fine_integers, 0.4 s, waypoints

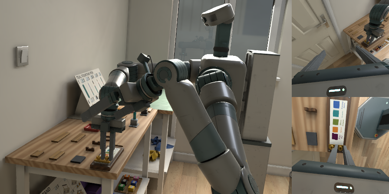R 464 227 825, 0 0 -100, -100 6 0, 23. L 391 522 1087, 76 -26 -59, -43 -89 -15, 128. Base. Camera 113 1365 1349, 18 -96 -22, -98 -19 7
46406,22681,82538,21519,-22856,-29,2267,39143,52175,108744,26574,-7119,13835,12800,0,0,0

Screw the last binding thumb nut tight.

46414,22741,82553,16562,-26652,-27,0,39151,52154,108750,26576,-7128,13850,12800,-14,16,3
